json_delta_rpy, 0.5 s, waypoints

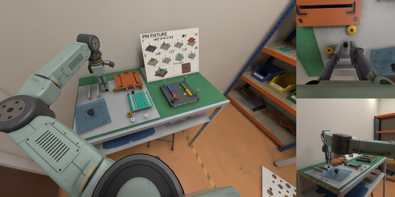R 786 145 59, 0 0 -100, -100 -9 0, 25. Base. Camera 233 -15 503, 66 -13 -74, -19 -98 0

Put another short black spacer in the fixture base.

{"arm": {"position": {"x": 0.0, "y": 0.5, "z": -31.0}}}
